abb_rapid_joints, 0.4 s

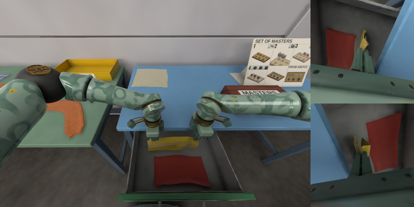R joints 102 46 -108 117 -120 89 -45, 432 -192 780, -10 1 -100, -100 0 10, 3. L joints 106 12 -112 101 -109 80 -25, 429 9 777, -10 -1 -100, 100 1 -10, 2. Torso joints 214. Base. Head 0 46. Camera 203 0 1248, 70 0 -72, 0 -100 0
T_ROB_R: MoveAbsJ [102.5,45.9,-108.4,117.0,-120.4,88.8,-44.7], vmax, fine, tool0;
T_ROB_R: g_MoveTo 2.7;
T_ROB_L: MoveAbsJ [106.4,11.6,-112.3,101.3,-108.8,80.0,-24.7], vmax, fine, tool0;
T_ROB_L: g_MoveTo 2.3;
Set_torso [213.9];
Set_base [0.0,0.0,0.0];
Set_head [0.0,45.9];

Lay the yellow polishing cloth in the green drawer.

T_ROB_R: MoveAbsJ [101.1,49.8,-109.9,118.4,-122.2,86.8,-45.8], vmax, fine, tool0;
T_ROB_R: g_MoveTo 5.4;
T_ROB_L: MoveAbsJ [104.0,8.1,-112.3,99.0,-109.9,79.0,-22.5], vmax, fine, tool0;
T_ROB_L: g_MoveTo 0.0;
Set_base [0.0,0.1,0.0];
Set_head [-0.1,45.9];
